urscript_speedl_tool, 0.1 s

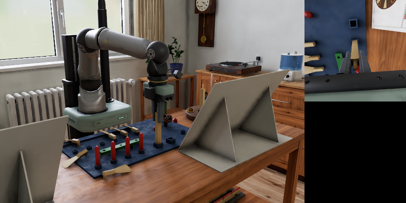R 17 315 934, 0 100 0, 63 0 -78, 15. Base. Camera 431, 0 26 96, 100 1 0

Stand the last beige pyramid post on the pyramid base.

speedl(in_tool([0.011, -0.007, -0.068, 0.00, 0.00, 0.00]), a=5)
rq_move(255)
set_base([0.000, 0.000, 0.00])
